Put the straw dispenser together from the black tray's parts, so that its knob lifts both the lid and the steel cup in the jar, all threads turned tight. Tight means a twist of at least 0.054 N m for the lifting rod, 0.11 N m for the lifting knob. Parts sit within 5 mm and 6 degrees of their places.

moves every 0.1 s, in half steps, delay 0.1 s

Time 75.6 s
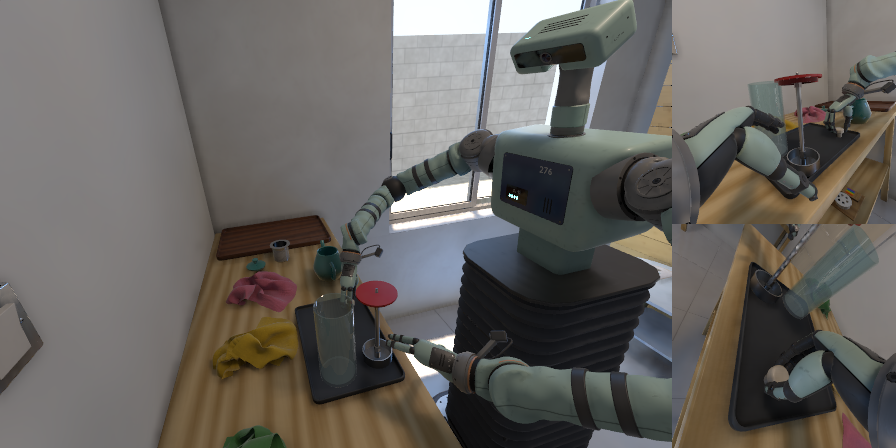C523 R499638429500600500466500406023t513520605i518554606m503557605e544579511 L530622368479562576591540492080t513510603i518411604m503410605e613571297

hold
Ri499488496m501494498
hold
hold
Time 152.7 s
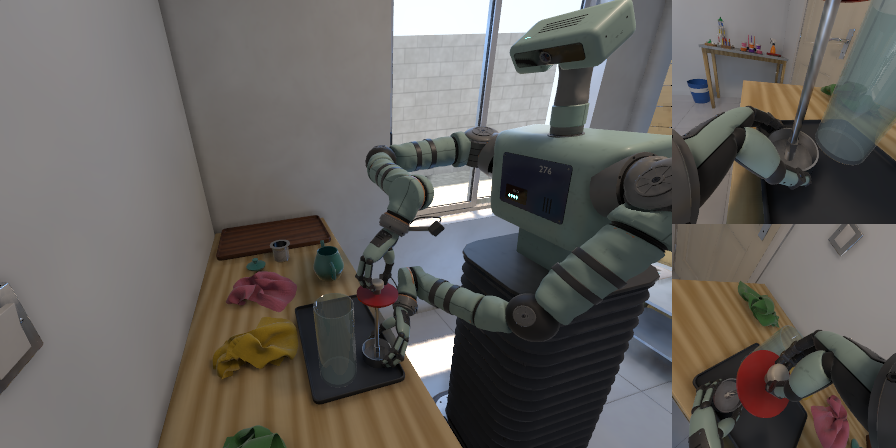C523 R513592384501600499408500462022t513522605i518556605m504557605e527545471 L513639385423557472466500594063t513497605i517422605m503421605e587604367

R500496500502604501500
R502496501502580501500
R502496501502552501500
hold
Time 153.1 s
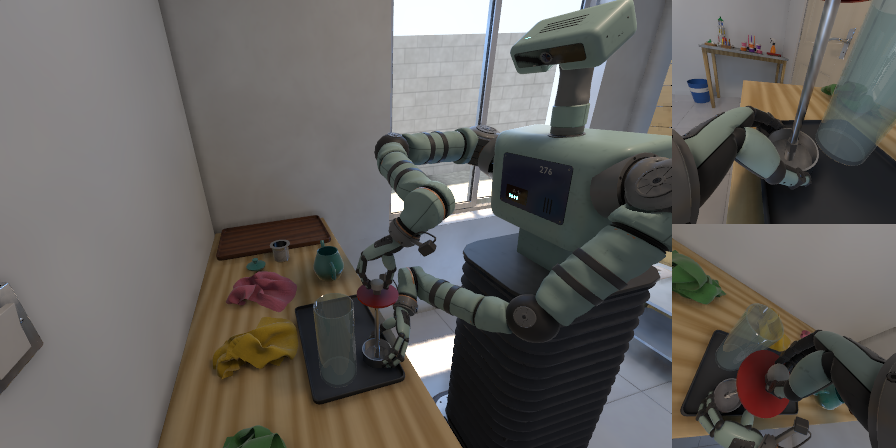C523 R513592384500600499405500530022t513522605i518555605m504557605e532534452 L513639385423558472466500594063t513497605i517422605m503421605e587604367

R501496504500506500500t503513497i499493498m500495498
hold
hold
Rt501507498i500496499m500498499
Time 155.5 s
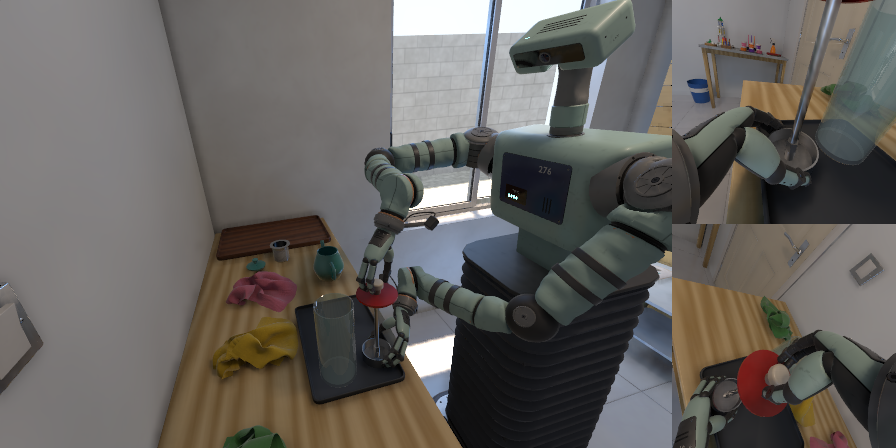C523 R513592384500600501437500422038t513514605i518564605m503565606e527547475 L513639385423558472466500594063t513497605i517422605m503421605e587604367

R501496502500384500500
R502496499499384498500
R502498499499382498500
R504498501498382501500
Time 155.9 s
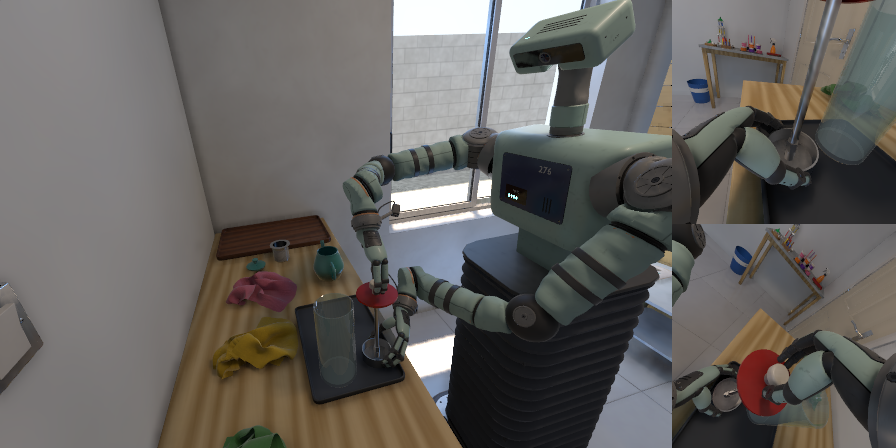C523 R513592385500600501520501402038t513514605i518564605m503565606e528553477 L513639385423558472466500594063t513497605i517422605m503421605e587604367

R504496501498382501500
R504496499500396500500
R504496499501420502500
R504496501501448502500
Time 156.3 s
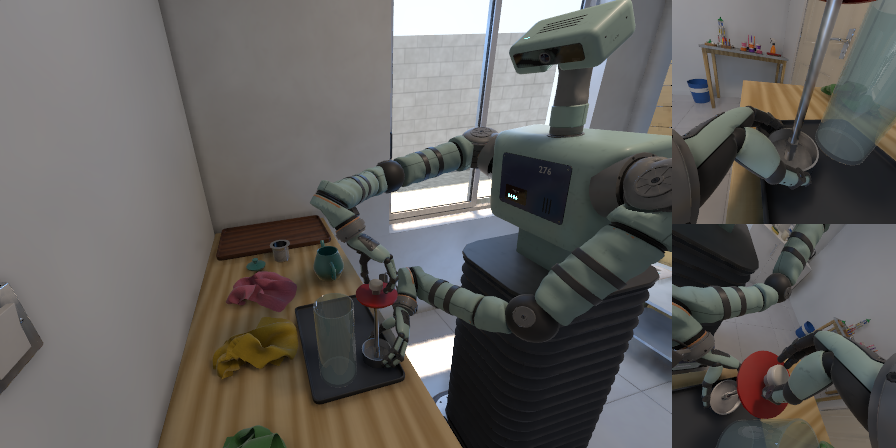C523 R513592385501600499585499447038t513514605i518564605m503565606e531553458 L513639385423558472466500594063t513497605i517422605m503421605e587604367

R505496503502478501500
hold
hold
R503498503501500502500
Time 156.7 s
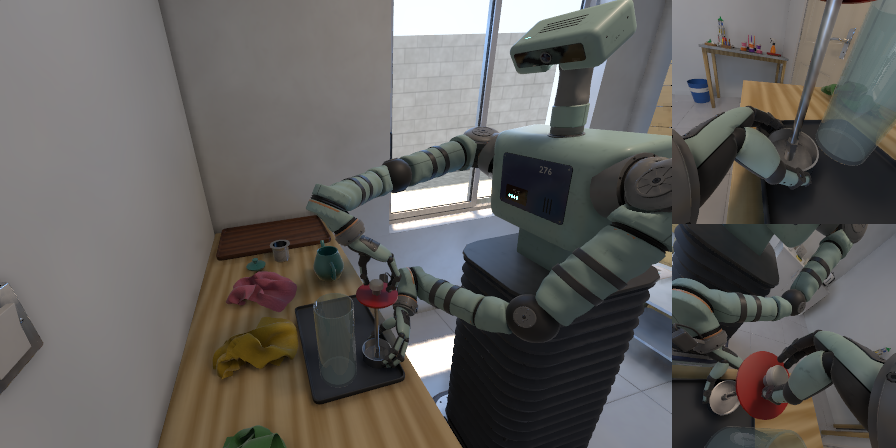C523 R513592385500600499592499462038t513514605i518564605m503565606e534550449 L513639385423558472466500594063t513497605i517422605m503421605e587604367

R502498501
hold
hold
Rt500507500i500495500m500494500
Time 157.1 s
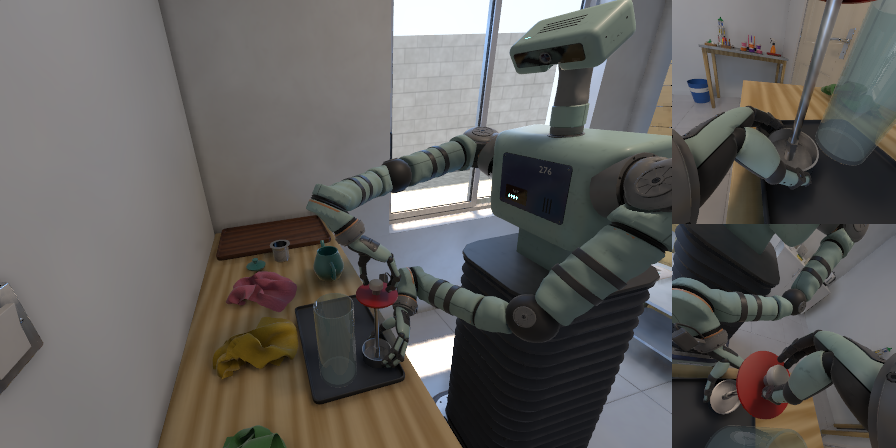C523 R513592385500600499592500462038t513514605i518564605m503565606e534550449 L513639385423558472466500594063t513497605i517422605m503421605e587604367

hold
Ri500495500m500494500
Rt500506500i500495500m500494500
Rt499500500i500495500m500494500
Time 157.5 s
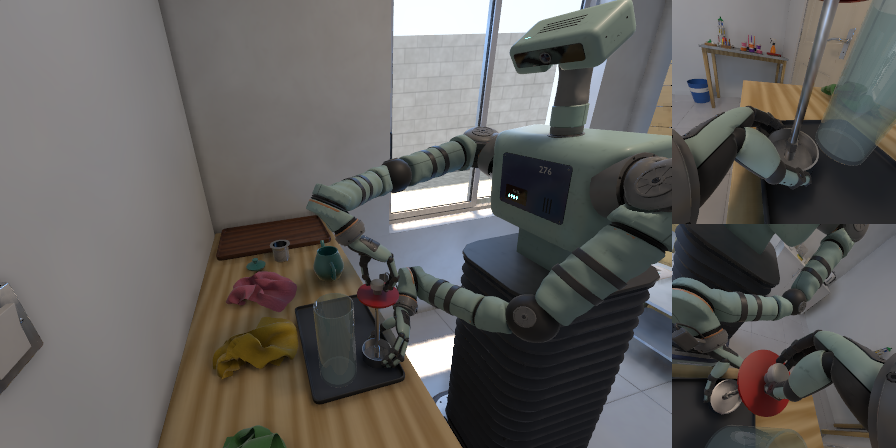C523 R513592385500600500592500462027t513519605i518559605m503559606e534550449 L513639385423558472466500594063t513497605i517422605m503421605e587604367

Ri500495500m500499500
Rt500506499i500498500m500498499
Rt501514497i499497499m500498499
Rt502520495i499493498m500495498
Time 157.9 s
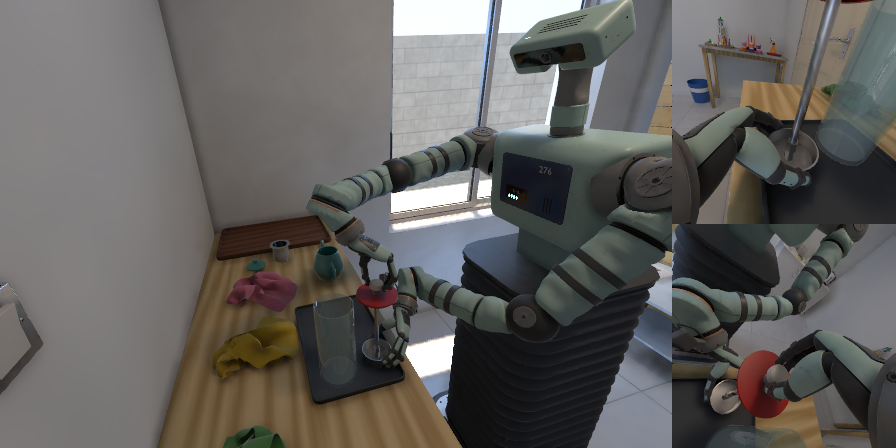C523 R513592385500600500592500462024t513519605i518556606m503557606e534550449 L513639385423558472466500594063t513497605i517422605m503421605e587604367

Ri499491497m500494498
R502496501500514500500t501518494i500489496m500492497
R502496501500536500500t501515496i500491498m501493498
R502498501500566500500t500513497i500493498m501494498
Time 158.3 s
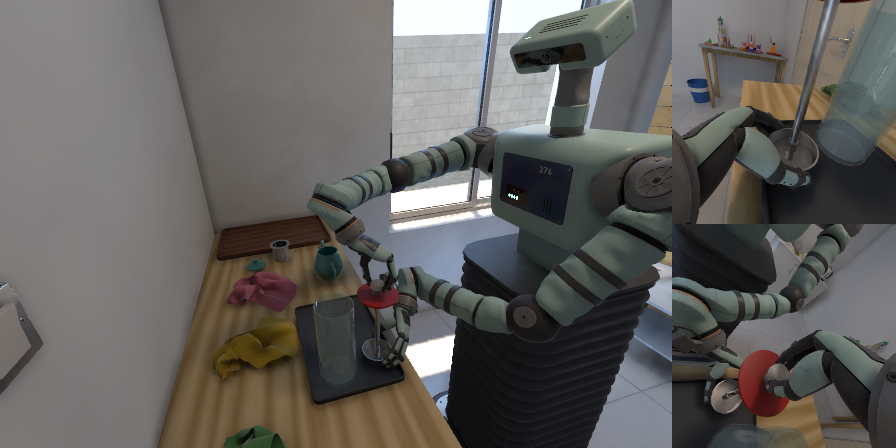C523 R513592385500600500589500454022t513522605i518556605m503557606e533551451 L513639385423558472466500594063t513497605i517422605m503421605e587604367

R502496501500596500500t501514496i499492498
R502496501498612501500t501516496m500493498
R504496499498616501500t502517495i499491497
R504496499498618499500t502518494i500490497m500492497
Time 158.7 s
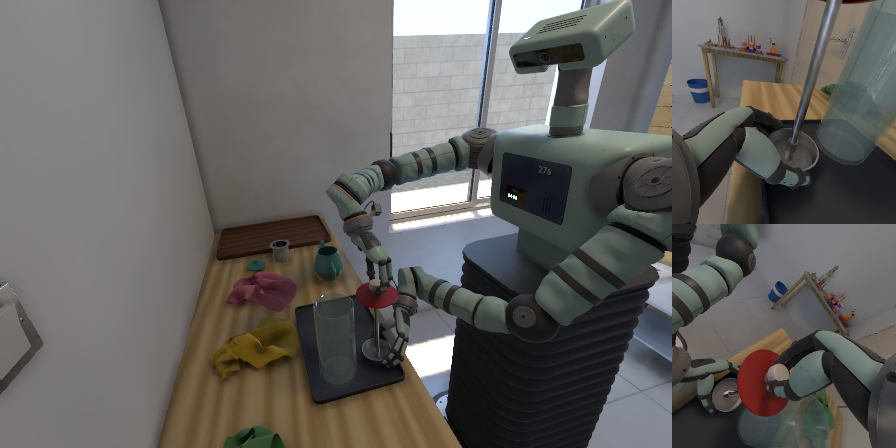C523 R513592385499600501536501407022t513522605i518556605m503557606e529555470 L513639385423558472466500594063t513497605i517422605m503421605e587604367

R503496497498618499500
R503496497498616501500
R503496497498616501500
R501496498498618499500
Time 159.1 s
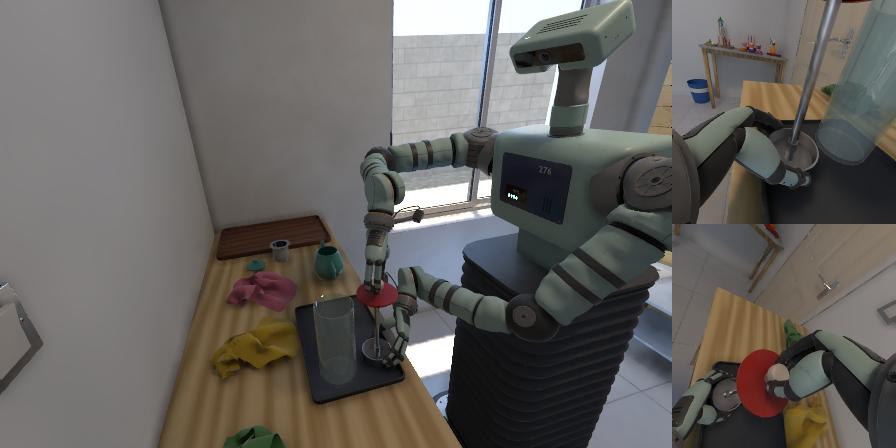C523 R513592385500600501461501408022t513522605i518555605m503557605e527547479 L513639385423558472466500594063t512497605i517422605m503421605e587604367

R499496498498618501500
R499496498500618500500
R501498498502618499500
R502496499502604501500
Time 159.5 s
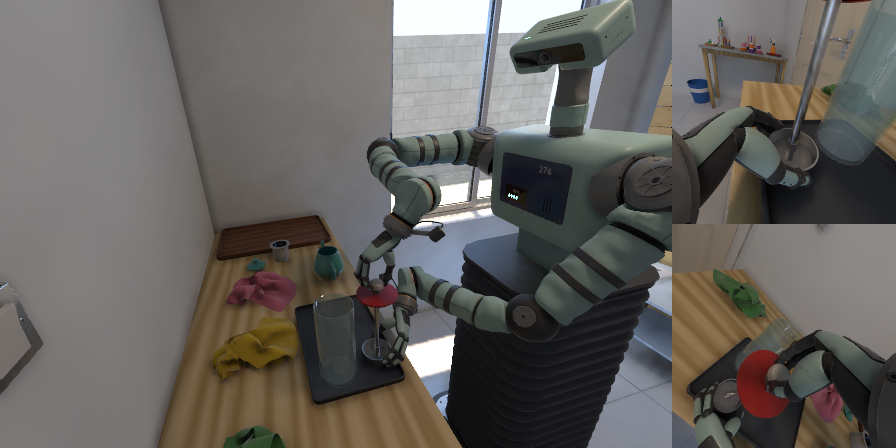C523 R513592384501600499401500483022t513522604i519555605m503557605e528539466 L513639385423558472466500594063t512497605i517422605m504421605e587604367

R502496501502580501500
R502496501502552499500
R502496501502524499500
R502496501500506500500
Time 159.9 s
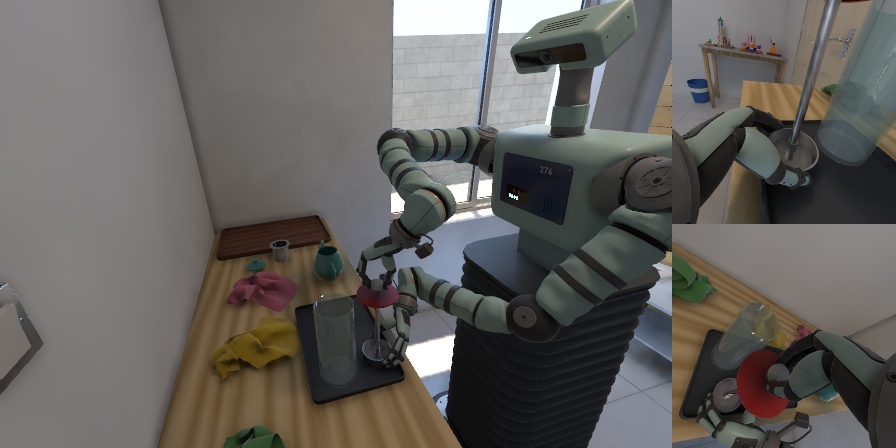C523 R513592384500600499406500535022t513522604i519555605m503557605e533531450 L513639385423558472466500594063t513497605i517422605m504421605e587604367

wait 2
R502496501t501509498i499495499m500496499
Rt499500500i500499500m500499500
Rt500499500i500501500m500501500
Rt500499500i500502500m500502500
Rt500499500i500503500m500503500
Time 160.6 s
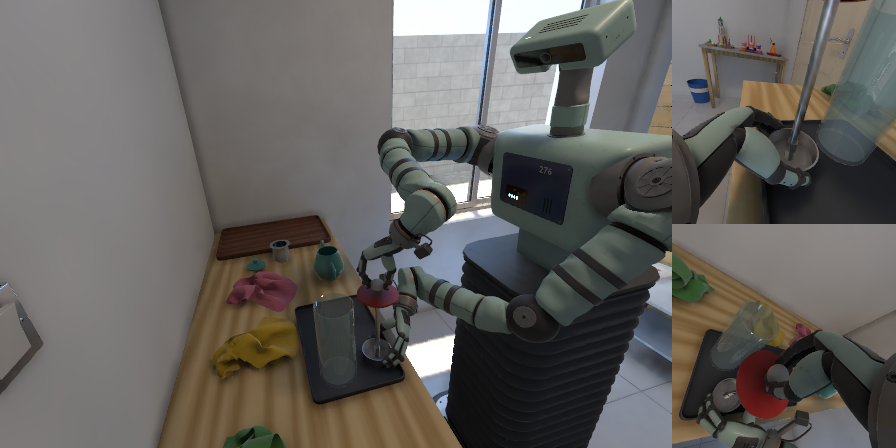C523 R513592384500600499406500535025t513519605i518557605m503558606e534531449 L513639385423558472466500594063t513497605i517422605m504421605e587604367

Rt500498500i500503500m500503500
Rt500494500i500507500m500506500
hold
Rt500496500
Ri499501500
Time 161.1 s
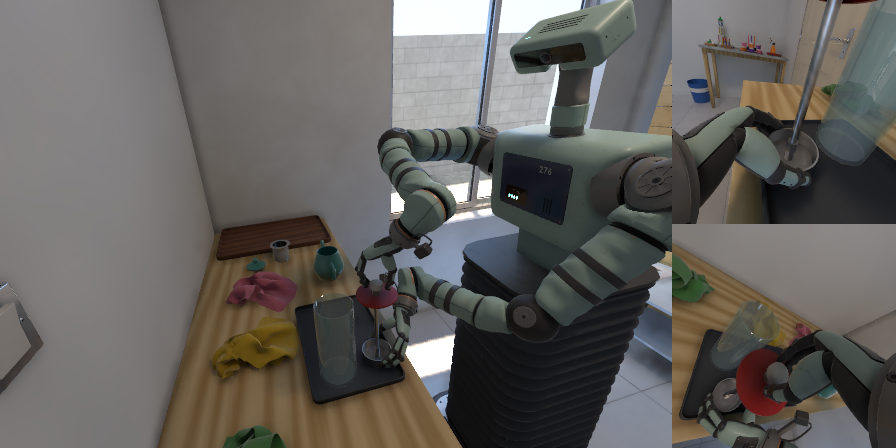C523 R513592384500600499406500535033t512516605i518562605m503563606e534531449 L513639385423558472466500594063t513497605i517422605m503421605e587604367

hold
hold
R502496501500490500500
R502496501500470500500
R502498501500446500500
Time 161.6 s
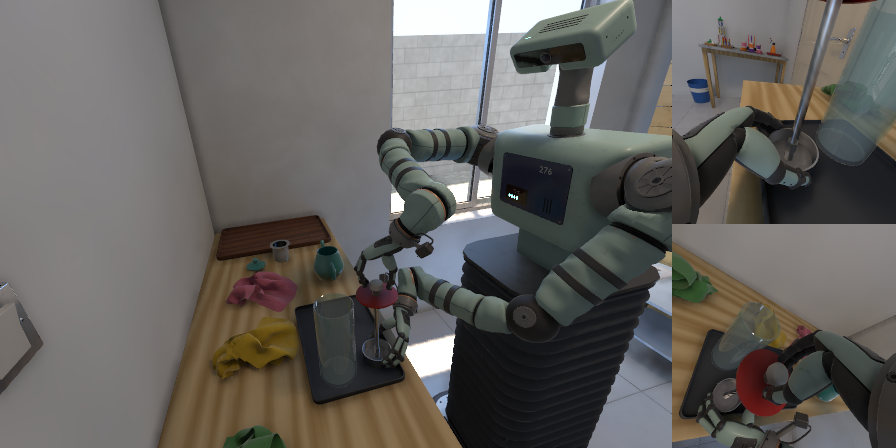C523 R513592384500600500405500532038t512514605i518564605m503565606e533531450 L513639385423558472466500594063t513497605i517422605m503421605e587604367

R502498501500422500500
R504498501500410500500
R505496503499406502500
R502496501498404501500
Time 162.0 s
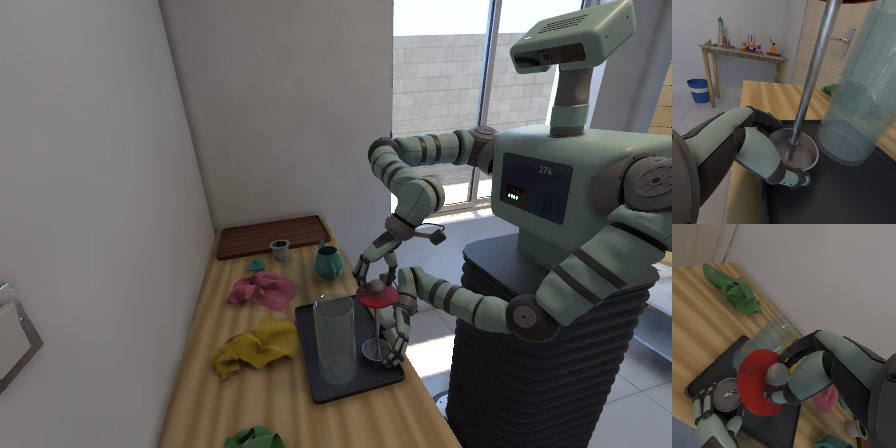C523 R513592384500600500404500471038t512514605i518564605m503565606e529538463 L513639385423558472466500594063t513497605i517422605m504421605e587604367

R502498501500404500500
R504498501500404500500
R504498501500404500500
R502496501498416501500
